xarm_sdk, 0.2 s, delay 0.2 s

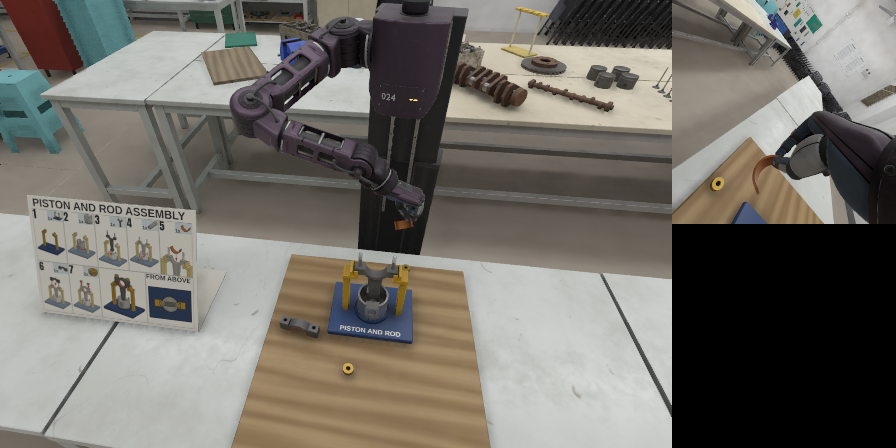R 322 85 205, 7 21 -98, -29 94 18, 0, tips 13 35 104, 14 46 104, 6 38 53, -9 35 47, -18 35 43. Base. Camera 998 111 789, -70 -23 -68, -30 95 0
arm.set_servo_cartesian([322.1, 84.6, 205.0, 169.8, 7.4, -163.9])
arm.set_gripper_position(0)
arm.move_thumb(13.1, 35.0, 103.5)
arm.move_index(14.1, 45.6, 104.4)
arm.move_middle(5.5, 37.8, 52.8)
arm.move_ring(-8.8, 35.3, 47.1)
arm.move_little(-18.4, 35.1, 42.8)
base.move(0.0, 0.0, 0.0)

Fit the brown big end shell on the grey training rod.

arm.set_servo_cartesian([368.9, 56.4, 218.7, 158.1, 20.5, -170.7])
arm.move_thumb(13.8, 43.9, 100.0)
arm.move_index(15.4, 36.9, 101.1)
arm.move_middle(5.5, 37.2, 53.3)
arm.move_ring(-8.5, 35.0, 47.3)
arm.move_little(-18.0, 35.1, 42.7)
base.move(0.0, -0.1, 0.0)
